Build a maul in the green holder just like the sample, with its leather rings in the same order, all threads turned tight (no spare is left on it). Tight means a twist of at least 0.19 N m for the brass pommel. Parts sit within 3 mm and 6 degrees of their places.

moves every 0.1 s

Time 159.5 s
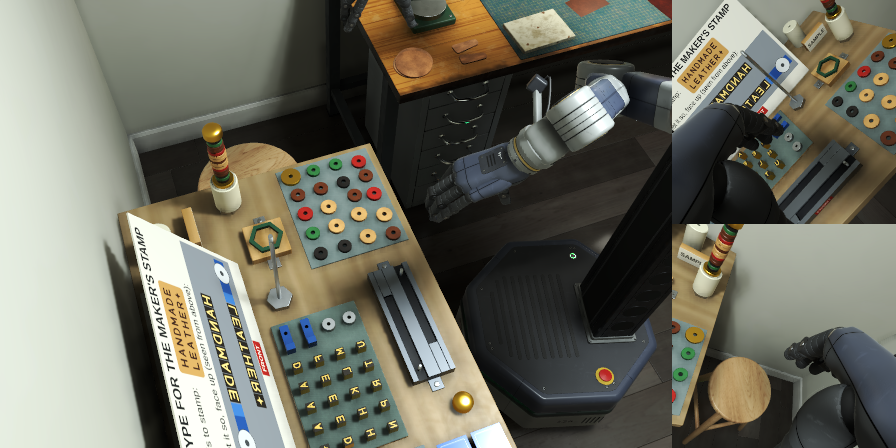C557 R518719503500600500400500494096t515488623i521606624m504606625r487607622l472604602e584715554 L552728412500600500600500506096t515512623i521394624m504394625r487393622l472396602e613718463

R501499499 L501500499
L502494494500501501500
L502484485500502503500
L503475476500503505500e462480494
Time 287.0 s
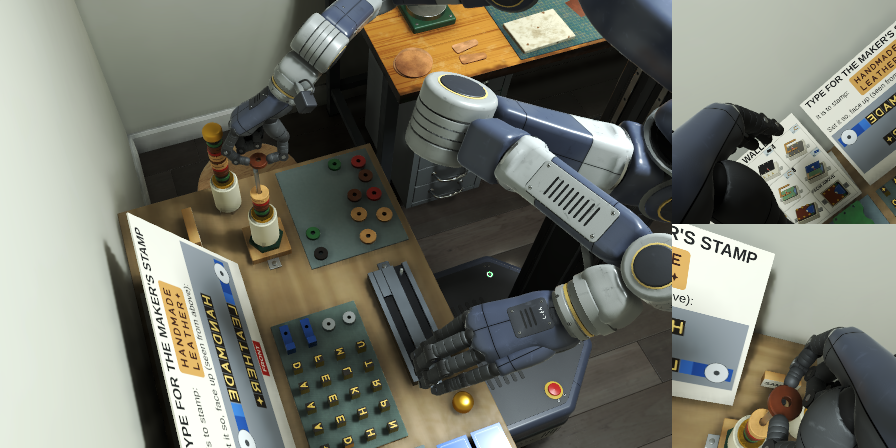C557 R466732431503596473400501491014t517526607i518567608m506545565r490542558l479541552e514712518 L538687330475597495595526519096t515512623i521394624m504394625r487393622l472396602e535657393

R495506500
hold
hold
hold
R501500500
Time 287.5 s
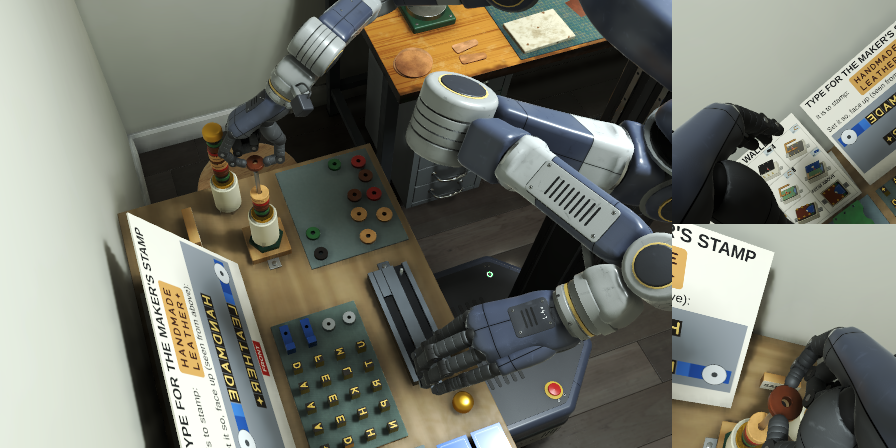C557 R465734431503596473400500491014t517526607i517567608m506545565r490542558l479541552e514712518 L538687330475597495595526519096t515512623i521394624m504394625r487393622l472396602e535657393

R501502500
R501505500
R501508500
R502514500497500500500
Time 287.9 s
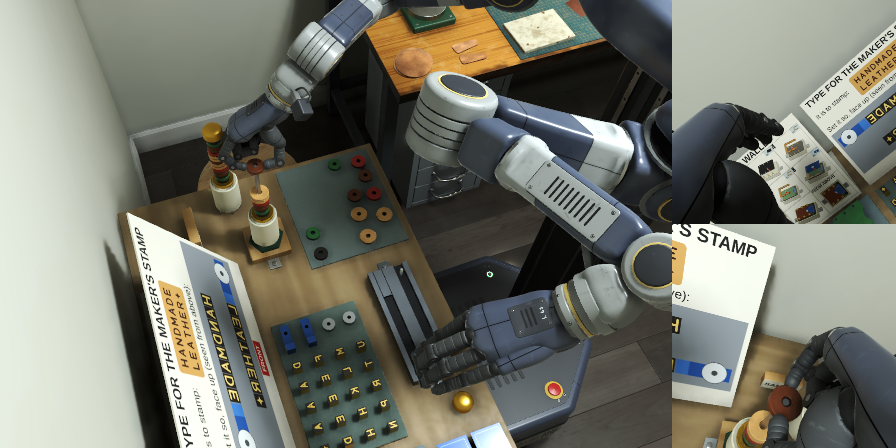C557 R465737431503596472400500491014t517526607i517567608m506545565r490542558l479541552e515714518 L538687330475597495595526519096t515512623i521394624m504394625r487393622l472396602e535657393

R502519500494500500500
R501526501494500500500e519518505
R501530501494500500500e519518504
R501527500
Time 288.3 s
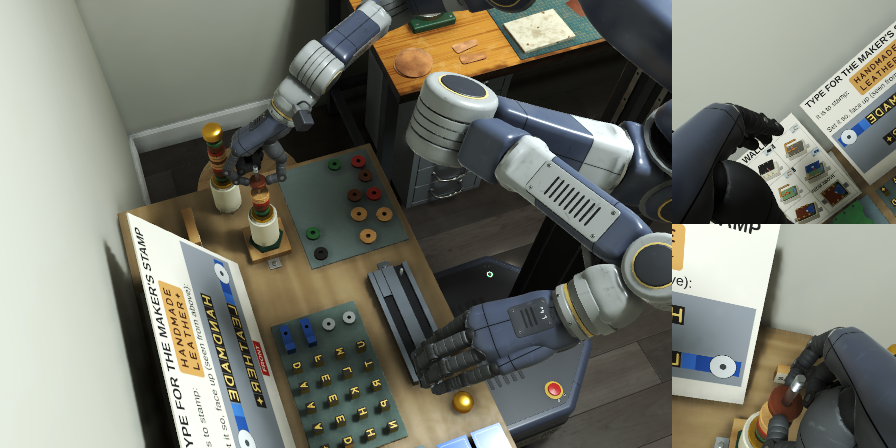C557 R465748431503593464400500491014t517526607i517567608m506545565r490542558l479541552e523721520 L538687330475597495595526519096t515512623i521394624m504394625r487393622l472396602e535657393

R502521500499500500500i501496499
R502512500t500501500i500499500
Rt500499500i500501500
Rt500497500i500502500
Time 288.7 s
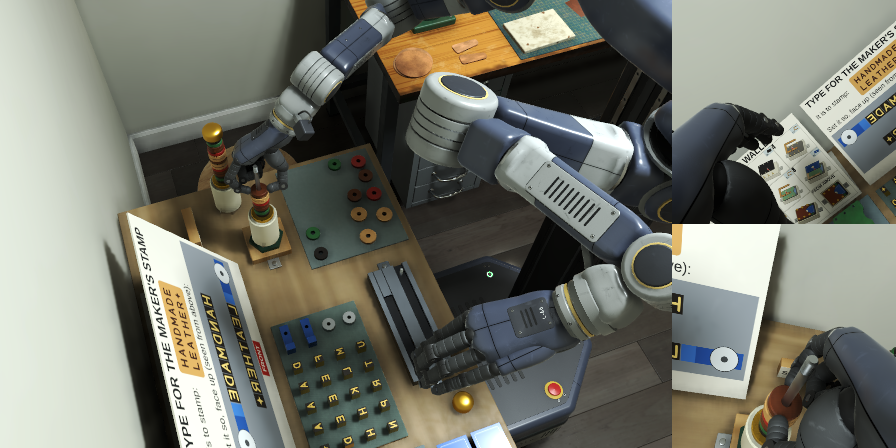C557 R465753431503593464400500491016t517525607i517568608m506545565r490542558l479541552e526725520 L538687330475597495595526519096t515512623i521394624m504394625r487393622l472396602e535657393

Rt500496501i500503500
Rt499495500i499504500
Ri499505499m500499504r500498503l500498502
Rm500500506r500497504l500498503
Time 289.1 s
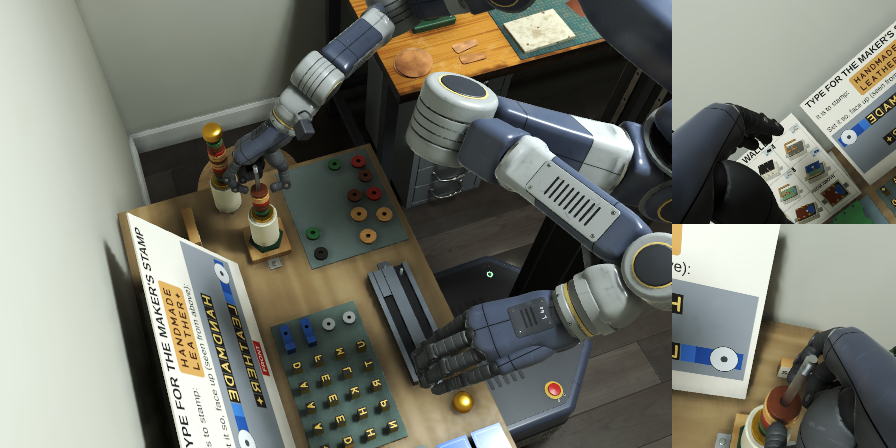C557 R465753431503593464400500491023t516520607i516573608m506544567r490541559l478540553e526725520 L538687330475597495595526519096t515512623i521394624m504394625r487393622l472396602e535657393

Rm500500506r500499506l500499502
Rm500500505l500500502
Rr500501503
Rm500500502r500500502l500500502
Rr500500502
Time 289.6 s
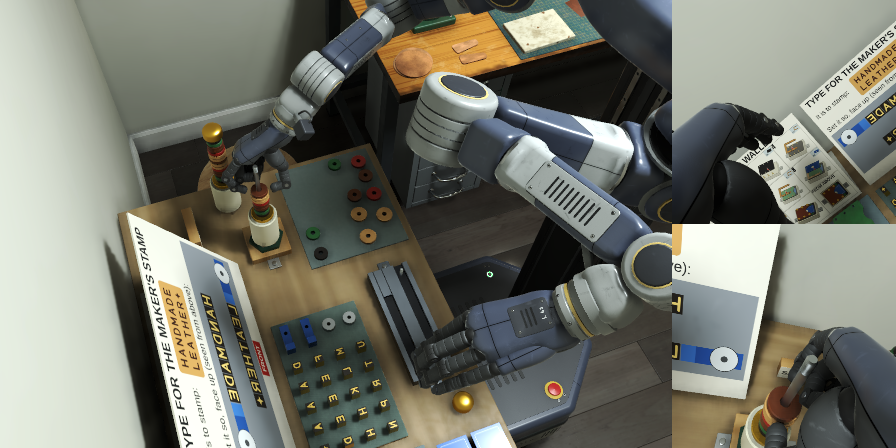C557 R465753431503593464400500491024t516520607i516574607m506544574r490540566l478540557e526725520 L538687330475597495595526519096t515512623i521394624m504394625r487393622l472396602e535658393

Rm500500501l501500502
hold
R502498501t500499499i500501500l500500502
R504492507500498500500l500500501
R508484515500494500500t500499500
R515477520500489501500l501499501
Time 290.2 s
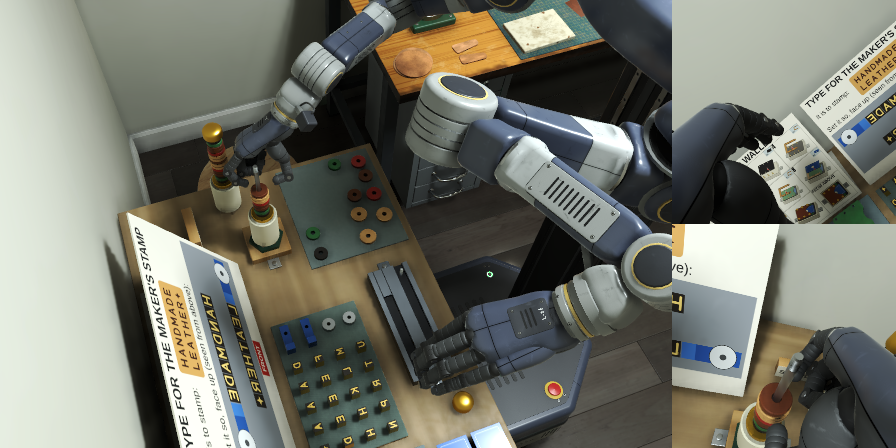C557 R466750434505593464401500487025t516519606i516575607m506544574r490540566l478540559e528723523 L538687330475597495595526519096t515512623i521394624m504394625r487393622l472396602e535657393

R522473522501484501500e510482528
R527478521501482501500e513482527
R528487517501481501500
R529501512501481500500
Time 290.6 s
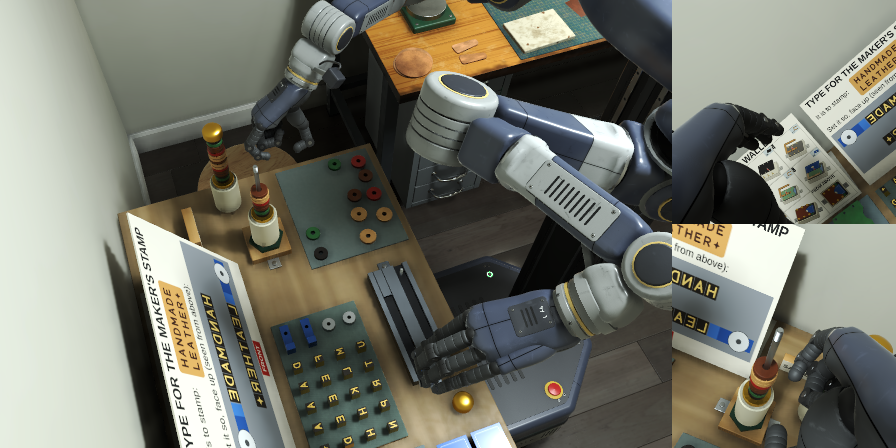C557 R477741443512594467408498462026t516518607i516575607m506544574r490540566l479539560e534718534 L538687330475597495595526519096t515512623i521394624m504394625r487393622l472396602e535657393

R530515508502481500500
R531526503501481501500
R531533501501481501500e523506506
R531536501501481501500e519504505
